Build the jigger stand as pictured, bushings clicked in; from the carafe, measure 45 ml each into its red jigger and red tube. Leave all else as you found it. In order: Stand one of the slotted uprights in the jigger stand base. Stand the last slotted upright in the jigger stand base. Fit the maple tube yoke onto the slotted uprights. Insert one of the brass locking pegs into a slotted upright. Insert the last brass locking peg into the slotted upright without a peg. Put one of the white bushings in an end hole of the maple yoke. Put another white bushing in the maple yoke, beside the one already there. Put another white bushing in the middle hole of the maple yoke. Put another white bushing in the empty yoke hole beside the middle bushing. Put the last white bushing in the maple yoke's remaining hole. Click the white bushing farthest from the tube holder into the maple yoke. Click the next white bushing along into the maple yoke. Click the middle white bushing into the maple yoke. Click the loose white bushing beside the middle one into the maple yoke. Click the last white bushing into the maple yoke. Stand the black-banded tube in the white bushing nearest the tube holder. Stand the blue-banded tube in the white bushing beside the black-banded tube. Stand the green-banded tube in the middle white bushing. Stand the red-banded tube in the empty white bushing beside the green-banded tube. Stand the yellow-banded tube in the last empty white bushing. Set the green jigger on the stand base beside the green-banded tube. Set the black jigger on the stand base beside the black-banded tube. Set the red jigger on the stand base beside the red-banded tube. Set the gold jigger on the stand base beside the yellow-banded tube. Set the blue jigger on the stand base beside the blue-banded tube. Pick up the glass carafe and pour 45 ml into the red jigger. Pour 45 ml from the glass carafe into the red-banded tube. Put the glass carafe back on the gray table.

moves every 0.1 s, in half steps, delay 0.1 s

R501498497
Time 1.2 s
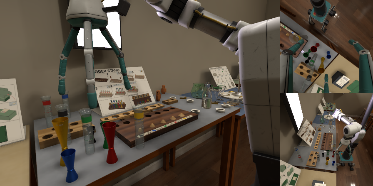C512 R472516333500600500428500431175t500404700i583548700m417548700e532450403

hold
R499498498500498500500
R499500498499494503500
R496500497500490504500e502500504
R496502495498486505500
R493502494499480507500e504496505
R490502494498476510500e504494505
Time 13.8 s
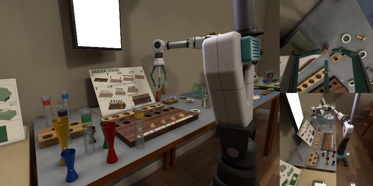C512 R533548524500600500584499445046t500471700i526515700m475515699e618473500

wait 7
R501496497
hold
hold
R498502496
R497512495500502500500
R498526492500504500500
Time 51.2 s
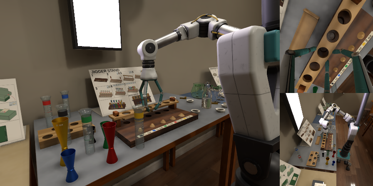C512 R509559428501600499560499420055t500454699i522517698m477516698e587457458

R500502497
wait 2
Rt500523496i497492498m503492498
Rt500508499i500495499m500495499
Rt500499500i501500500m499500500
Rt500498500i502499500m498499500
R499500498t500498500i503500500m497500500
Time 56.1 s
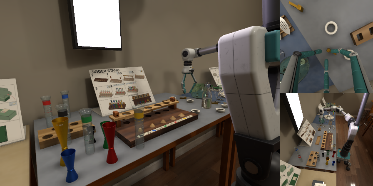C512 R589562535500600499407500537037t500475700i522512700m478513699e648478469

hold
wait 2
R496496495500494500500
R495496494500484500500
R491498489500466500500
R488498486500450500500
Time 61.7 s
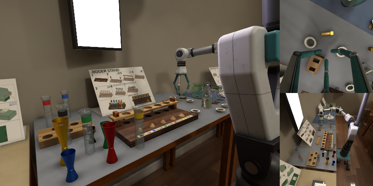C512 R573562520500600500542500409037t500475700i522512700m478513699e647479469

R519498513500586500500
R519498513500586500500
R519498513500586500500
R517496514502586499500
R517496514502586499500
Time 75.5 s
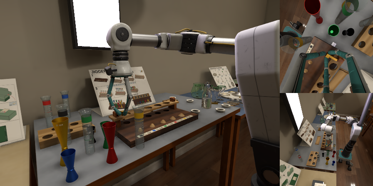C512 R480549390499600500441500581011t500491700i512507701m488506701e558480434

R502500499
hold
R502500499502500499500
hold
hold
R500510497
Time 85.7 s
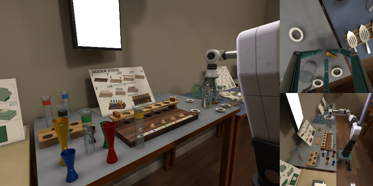C512 R617570497500600499594500467038t500475700i522513699m478513699e689491445

R500522497
R500512497
hold
hold
hold
hold
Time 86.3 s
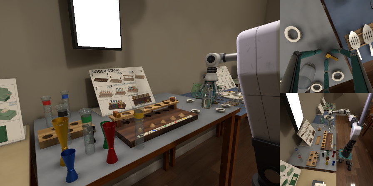C512 R617573497500600499594500467038t500475700i522513699m478513699e689492445

hold
Rt500505501i495497501m505497501
hold
Rt500506501i494496501m506497501
Rt500508500i493496500m507496500
Rt500509499i493495499m508496499
Rt500509498
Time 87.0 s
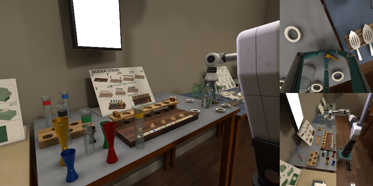C512 R617573497500600499594500467017t500486701i513507700m486508700e689492445

Rt500505499i494497499m506497499
Ri491497498m509496498
Ri489497497m510496497
Ri487497496m512497496
Ri486499496m513498496
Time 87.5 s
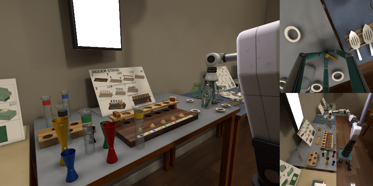C512 R617573497500600499594500467011t500491700i512505700m488505700e689492445

Rt500501500i486500496m514500496
hold
hold
R497488497
R497474497
R497452497
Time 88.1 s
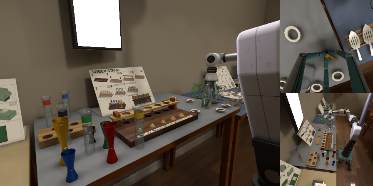C512 R617572497500600499594500467011t500492700i512506700m488506700e689492445

R496434498500498500500
R480424501500488500500
R460422505500478500500
R428432511500460500500
R402442517500446500500
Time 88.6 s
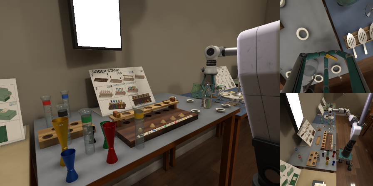C512 R613558498500600499597500475011t500492700i512506700m488506700e685488448

R378456520500432500500e402472557
R365464523500424500500e386470557
R360468524500420500500
R358470524501418502500
R359472525501418502500
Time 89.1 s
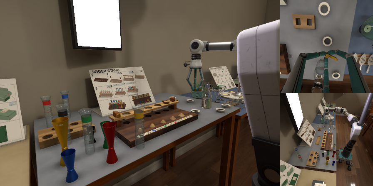C512 R586550503500600498596500528011t500492700i512506700m488506700e659482460

R361470521501418502500
R375472504503418500500
R394476480504418502500
R425482445503420503500
R452486415501420502500
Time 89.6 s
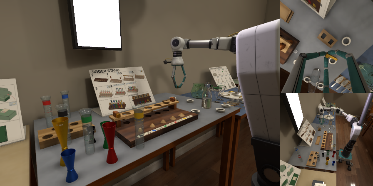C512 R558545505501600499561500579011t500492700i512506700m488506700e637480464

R476490384501420502500e517496499
R491494366500418500500e529496497
R499496357500418500500e533496496
R502496354500418500500
R501496352499420498500
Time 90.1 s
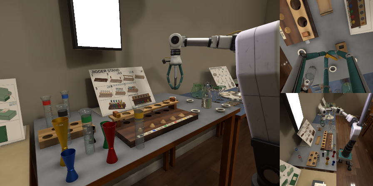C512 R554543479500600501504499600011t500492700i512506700m488506700e642478464

R501500355497422500500
R498508368497428500500
R498518383497436500500
R499528412499452498500e493510504
R499536440499468498500
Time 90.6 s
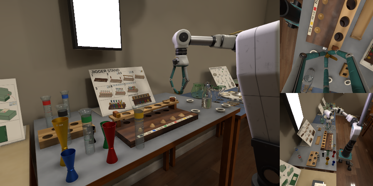C512 R554546450500600501451499587011t500492700i512506700m488506700e641479464

R501538467499484498500
R500534484
R500526494
R500520497
R499512498
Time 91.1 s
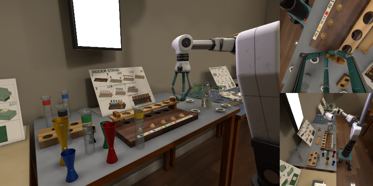C512 R554553445501600501442500581011t500492700i512506700m488506700e640482465

R499508498
hold
hold
hold
hold
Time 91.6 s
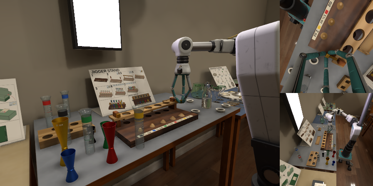C512 R554555445500600500442500581011t500492700i512506700m488506700e640483465

R499498496500498500500
hold
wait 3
R499496498
R496496501
R494496502
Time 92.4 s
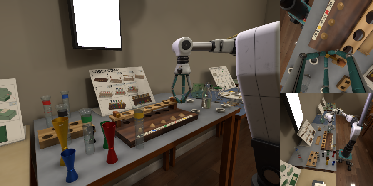C512 R554555445500600500441500581011t500492700i512506700m488506700e640483465

R493498504
R492498506
R491498508
R491498508
R491498508
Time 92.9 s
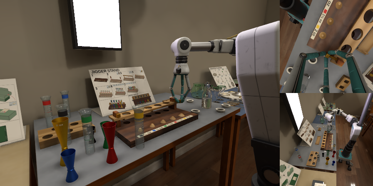C512 R552555447500600500441500581011t500492700i512507700m488506700e638483465

R491498508
R492496509
R492496509
R492498506
R492498506
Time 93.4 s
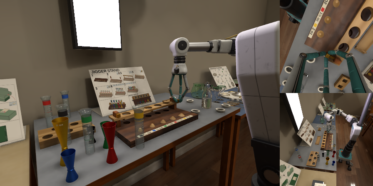C512 R551555449501600500441500581011t500492700i512507700m488506700e637483465

R491498508
R492498509
R491498508
R491498508
R491496508
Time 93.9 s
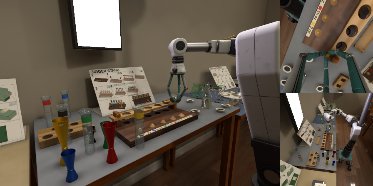C512 R549555451501600500441500581011t500492700i512507700m488506700e636484465

R491496508
R492496506
R494498505
hold
R497498500
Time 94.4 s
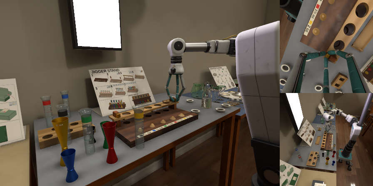C512 R547555453501600500441500581011t500492700i512507700m488506700e635484465

hold
hold
Ri493499498m507500498
Ri500500501m501500500
Rt500499500i501501500m499500500
Rt500498500i501501500m499501500
